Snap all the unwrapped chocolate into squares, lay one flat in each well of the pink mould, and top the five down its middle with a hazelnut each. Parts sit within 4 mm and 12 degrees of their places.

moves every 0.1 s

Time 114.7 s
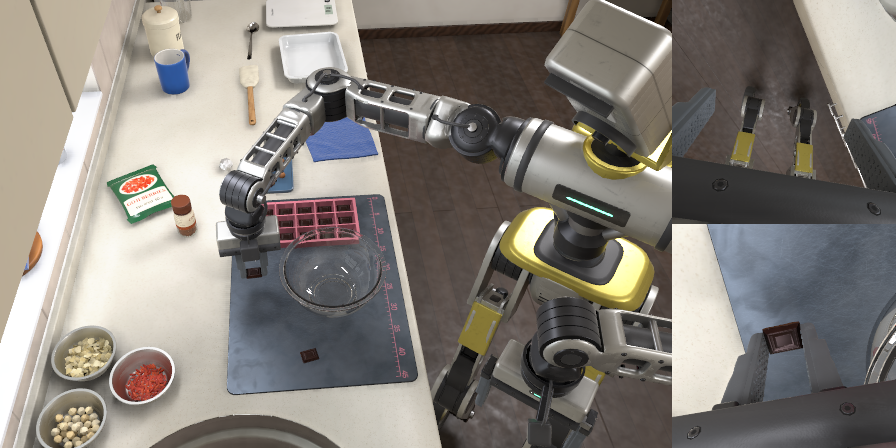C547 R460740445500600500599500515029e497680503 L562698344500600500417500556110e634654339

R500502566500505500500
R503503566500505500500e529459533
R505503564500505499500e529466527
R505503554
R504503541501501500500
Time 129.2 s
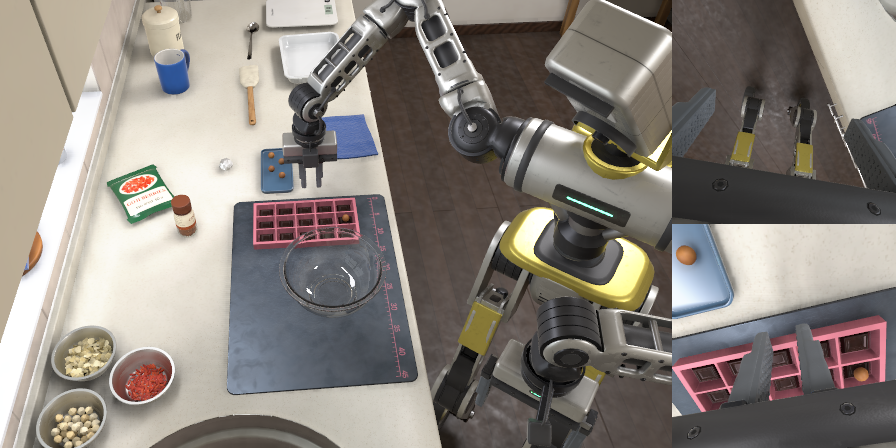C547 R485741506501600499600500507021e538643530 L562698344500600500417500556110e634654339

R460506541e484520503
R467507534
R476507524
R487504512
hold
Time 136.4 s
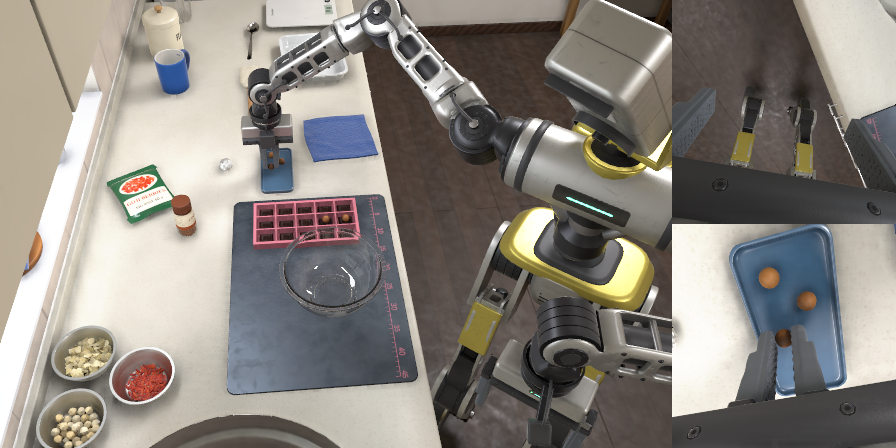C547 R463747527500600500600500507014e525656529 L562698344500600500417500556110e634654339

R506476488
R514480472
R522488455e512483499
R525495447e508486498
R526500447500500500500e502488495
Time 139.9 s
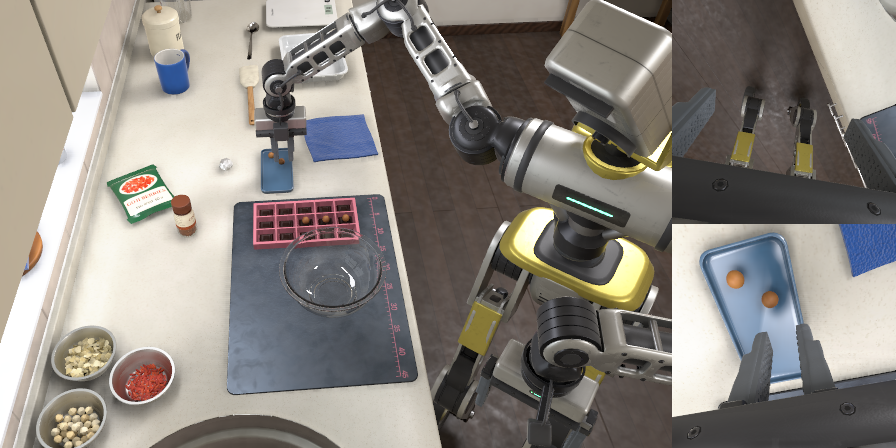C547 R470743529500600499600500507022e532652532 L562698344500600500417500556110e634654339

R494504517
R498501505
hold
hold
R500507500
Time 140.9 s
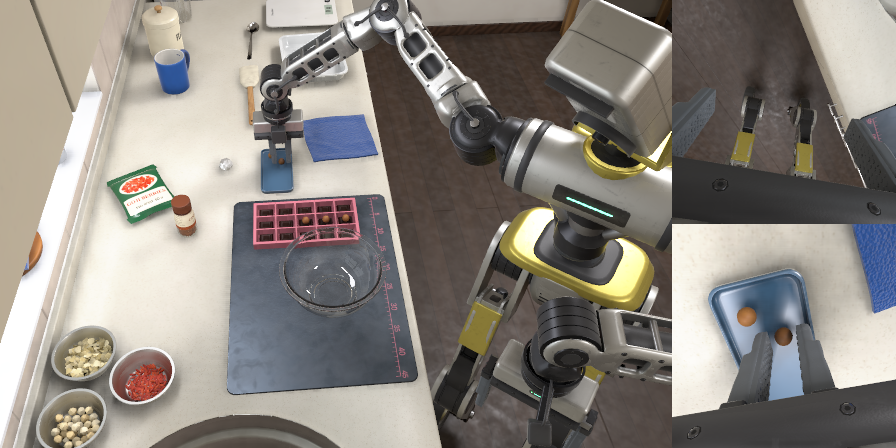C547 R468749533500600500600500508022e529656532 L562698344500600500417500556110e634654339

hold
hold
hold
R500499501
R500494501
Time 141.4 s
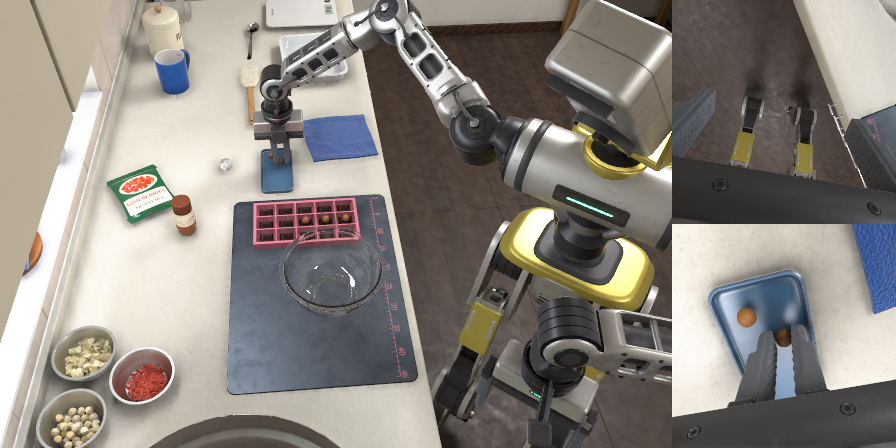C547 R468749534500600500600500508014e529656532 L562698344500600500417500556110e634654339

R500488499
R501480493
R502475485
R503480467
R505489448e500488495
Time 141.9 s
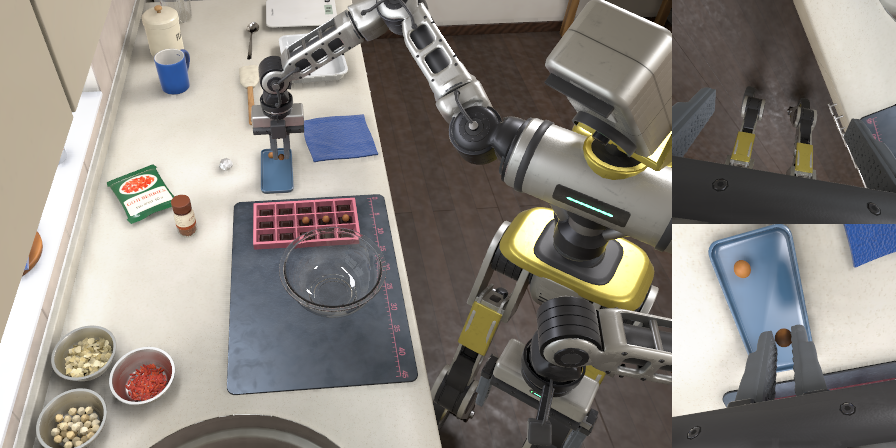C547 R469739526500600500600500508014e532650531 L562698344500600500417500556110e634654339

R506496439
R506500438
R506504438
R506505440
R506506451
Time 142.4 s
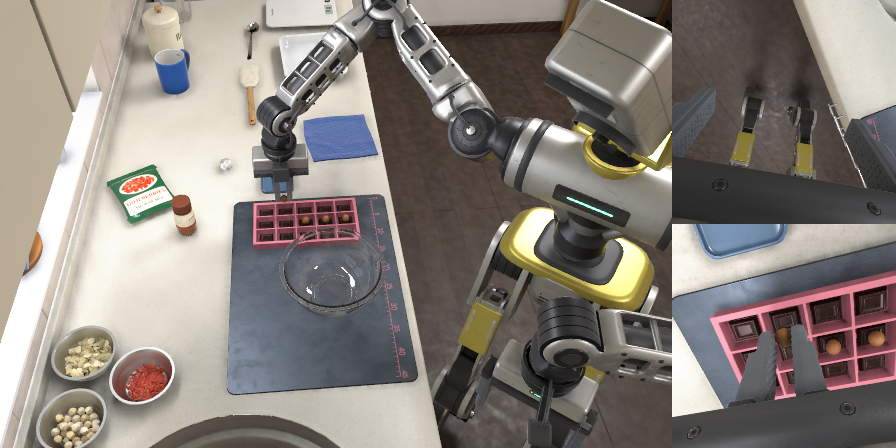C547 R472739492500600500600500508014e524647525 L562698344500600500417500556110e634654339

R504506465
R502504481
hold
hold
hold
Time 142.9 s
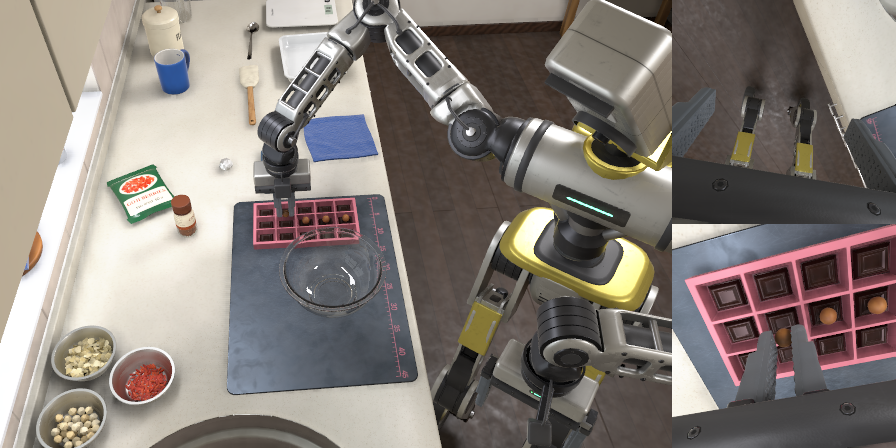C547 R474741482500600500600500508014e520649523 L562698344500600500417500556110e634654339

R499506500
R499513499
R500513500
R500508500
R501505500
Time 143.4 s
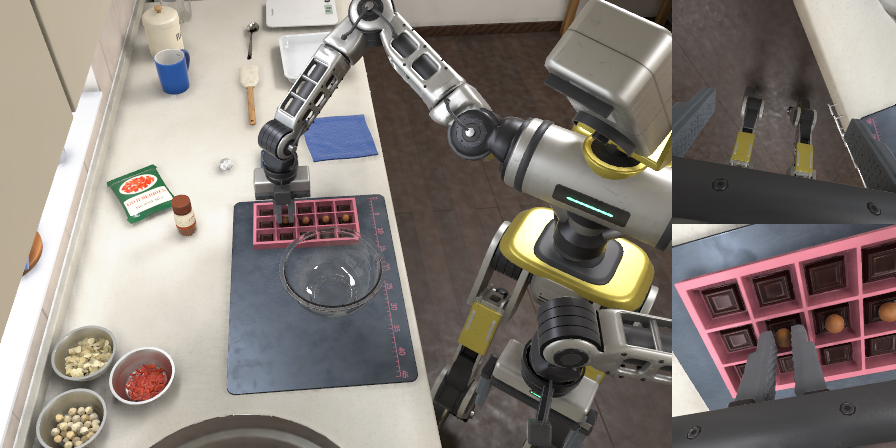C547 R473746482500600500600500508014e518651522 L562698344500600500417500556110e634654339

R501504500
R500502500
R500500500500500500504
R500500500
R500499500
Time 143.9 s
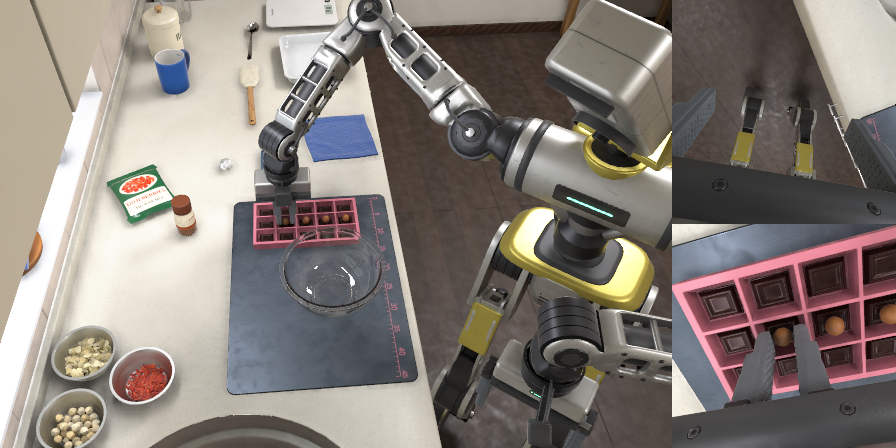C547 R473747482500600500600500508018e518651522 L562698344500600500417500556110e634654339

R500495500
R499490502500500500504
R497487512e510496506
R495486526e516494509
R491490544e518494510
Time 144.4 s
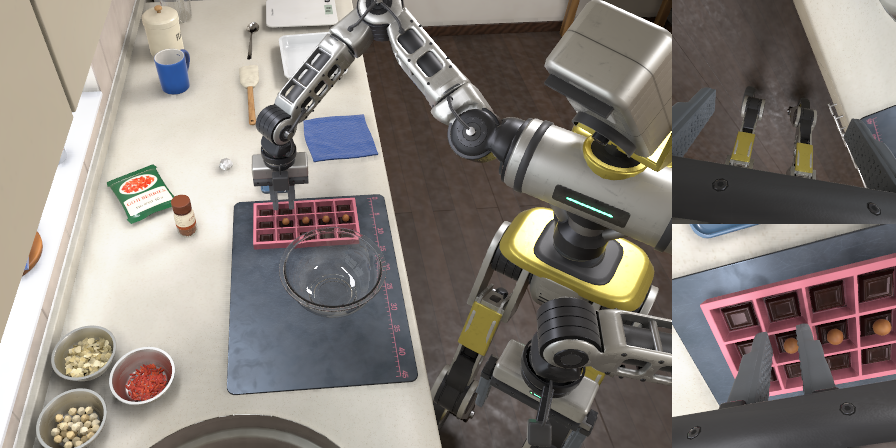C547 R472741490500600500600500508022e522649524 L562698344500600500417500556110e634654339

R488495558e517498511
R487500564
R487502565
R487504564
R487506562
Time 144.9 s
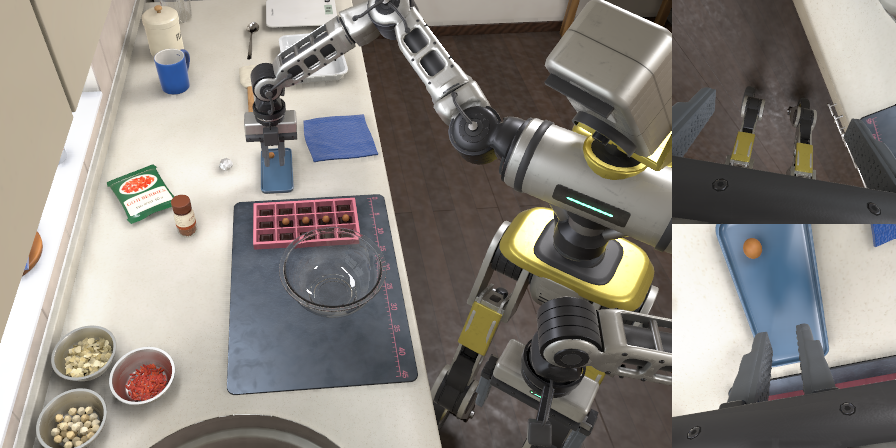C547 R465741525501600500600500507022e528651529 L562698344500600500417500556110e634654339

R489507552
R492507538
R496504520
R498501506501500501500
hold
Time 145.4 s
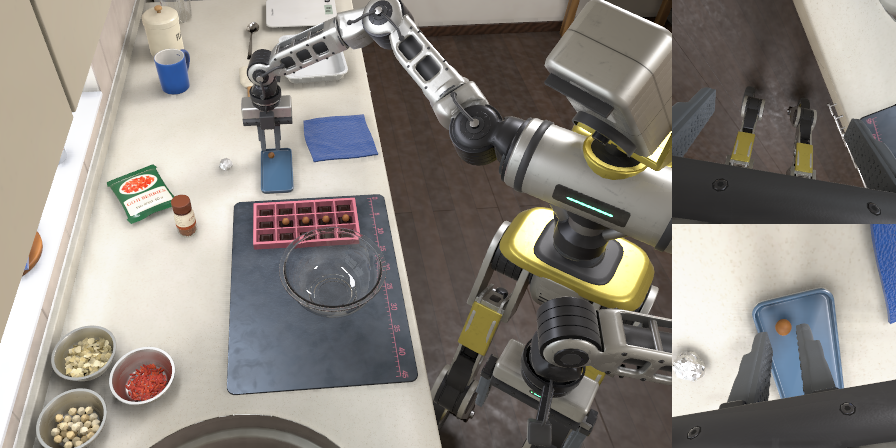C547 R462744539500600500600500507022e526657530 L562698344500600500417500556110e634654339

hold
R500507499
R500513499
R499513499
R499509500
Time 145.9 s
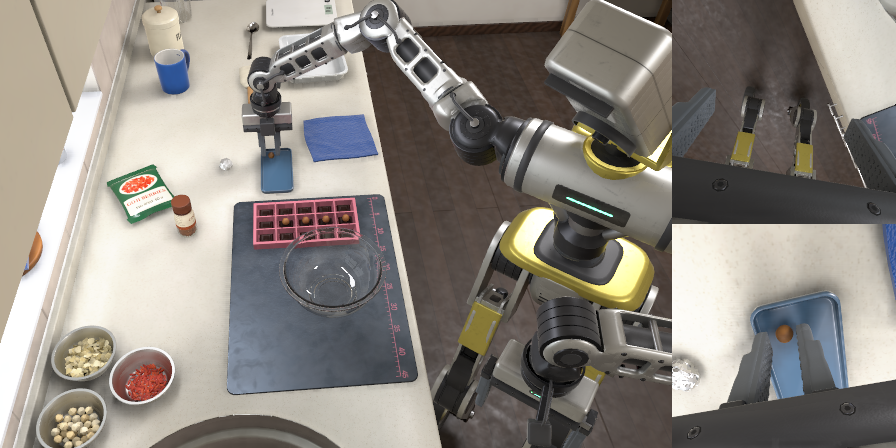C547 R461748539500600500600500507022e524659530 L562698344500600500417500556110e634654339

R500505500
R501502500500500500490
hold
hold
hold
R500499500
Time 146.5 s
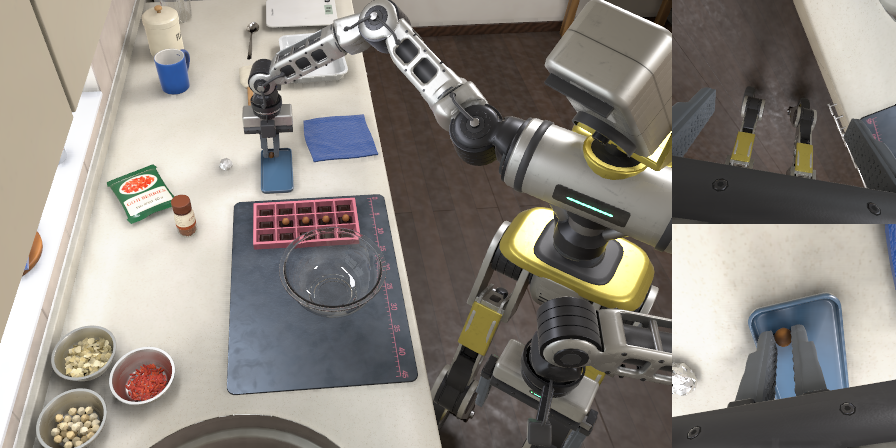C547 R462749539500600500600500507014e524659530 L562698344500600500417500556110e634654339

R500494500
R500488499
R500479492
R500474481e508488501
R501480461
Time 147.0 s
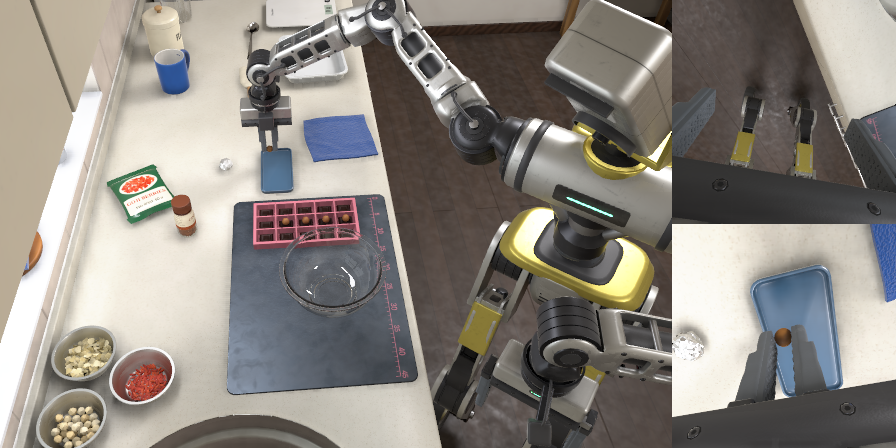C547 R462740533499600500600500507014e527655530 L562698344500600500417500556110e634654339

R501489442
R501497433
R501501432
R502504433
R502505435
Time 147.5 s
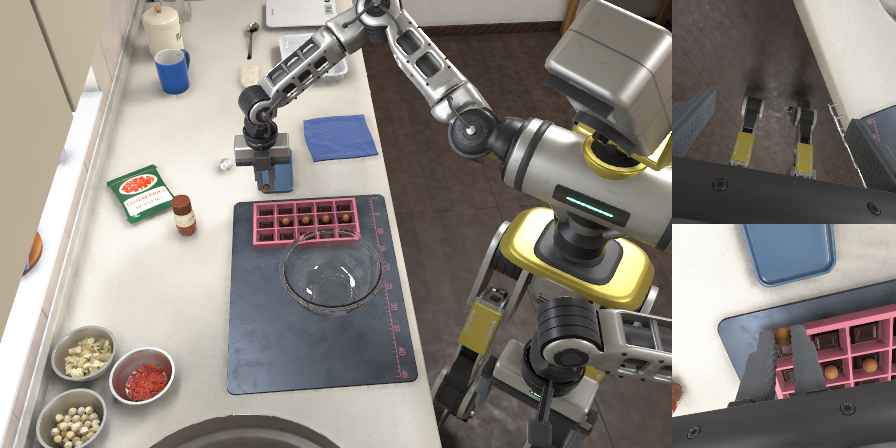C547 R462739496500600501600500508014e521650524 L562698344500600500417500556110e634654339

R501506445e480511489
R501506459e484515493
R500504478e491509496
R500501493
hold
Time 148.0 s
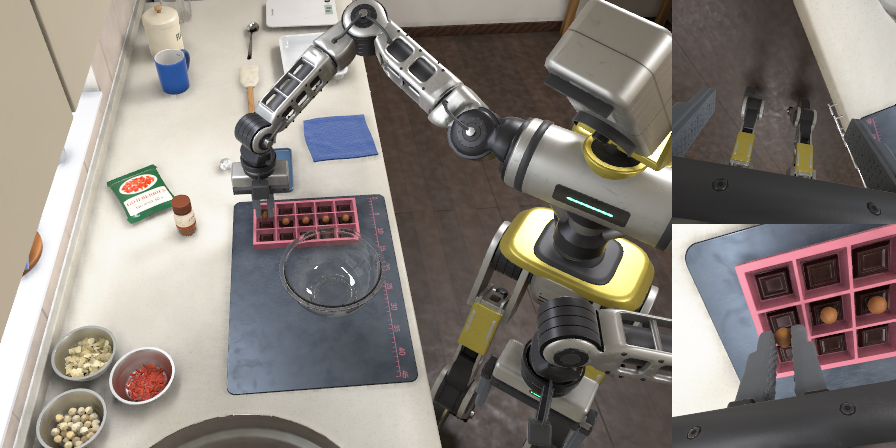C547 R463741481500600500600500507014e514655521 L562698344500600500417500556110e634654339

hold
R500507500
R500513499
R500513500
R499509500
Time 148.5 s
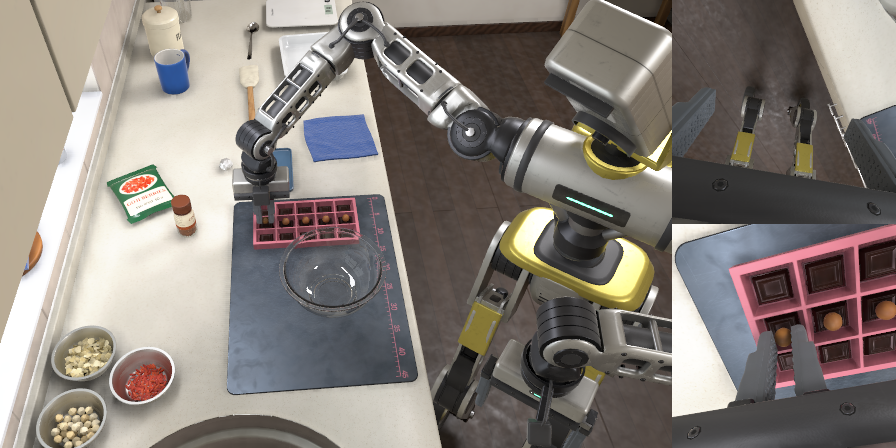C547 R463745481500600500600500507014e513656520 L562698344500600500417500556110e634654339

R500505500
R500503500
hold
R500501500500500500504
R500500500
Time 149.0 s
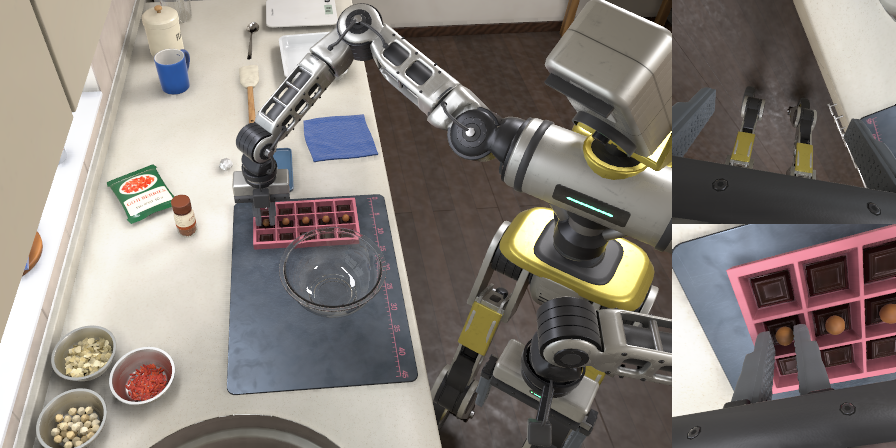C547 R463747481500600500600500507018e513657520 L562698344500600500417500556110e634654339

R500499500
R500495500
R501489500500500500512
R505478499
R512468498500500500540
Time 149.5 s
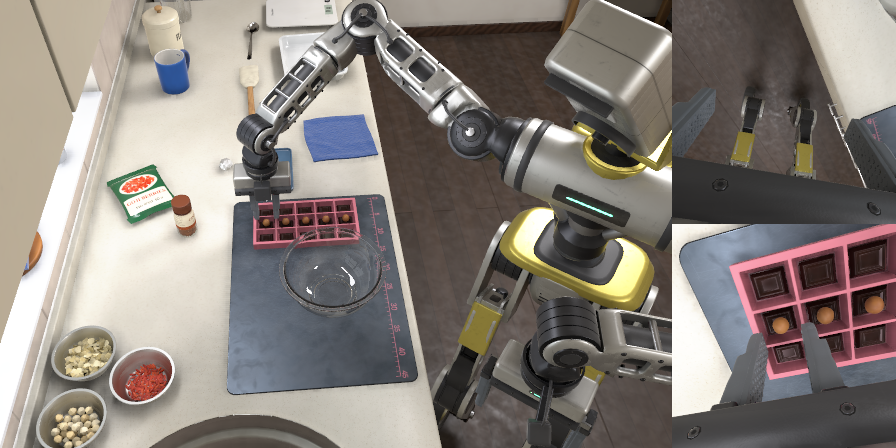C547 R464740481500600500600500507045e515654521 L562698344500600500417500556110e634654339

R529461494500500500540
R544461491500500500540
R545471492500500499540
R536482493
R520492496
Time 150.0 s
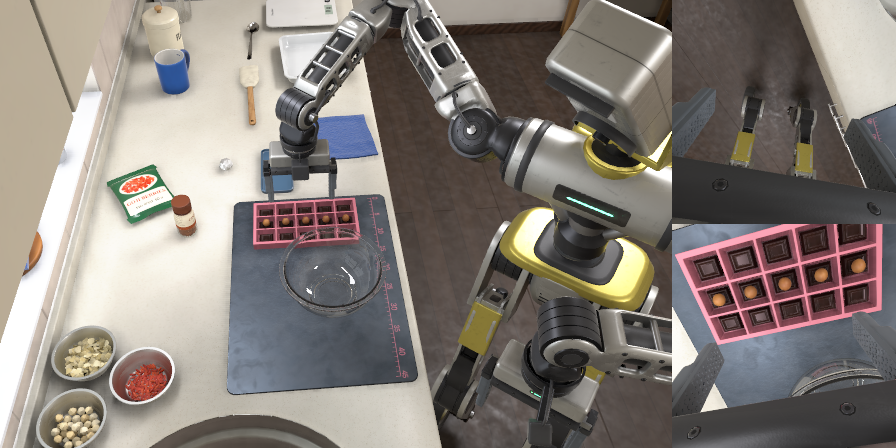C547 R484724477500600500600500508110e529642526 L562698344500600500417500556110e634654339

R507498499
hold
hold
hold
hold
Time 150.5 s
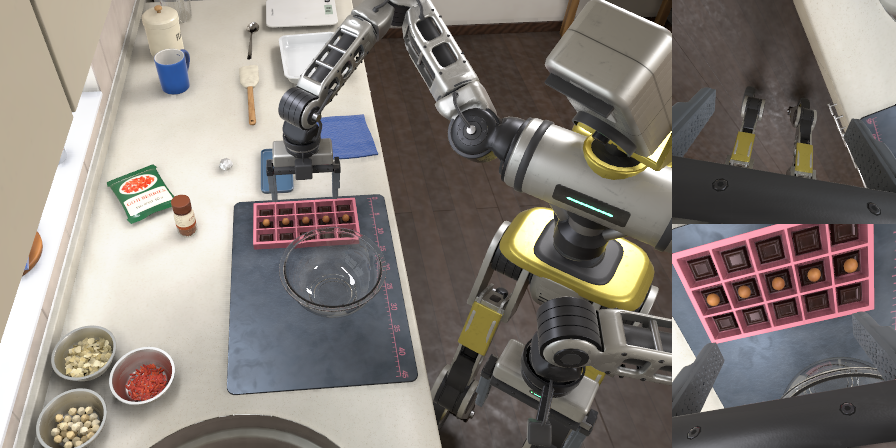C547 R485724477500600500600500507110e530642526 L562698344500600500417500556110e634654339

hold
hold
hold
hold
hold
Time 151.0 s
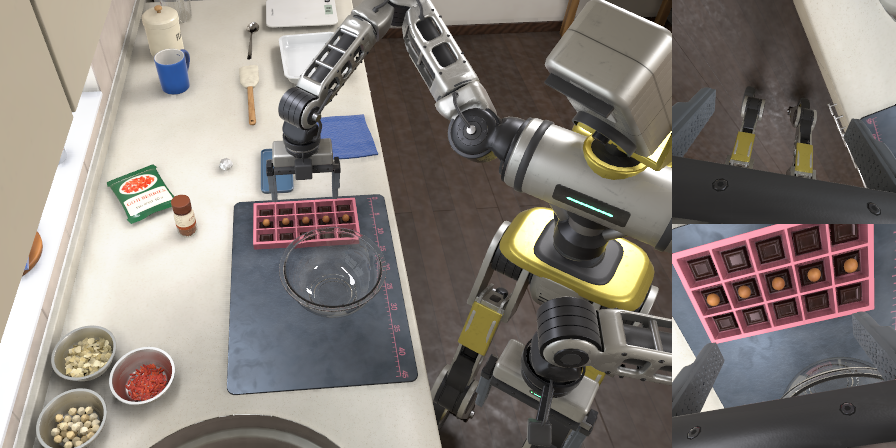C547 R485724477500600500600500507110e530642526 L562698344500600500417500556110e634654339

done
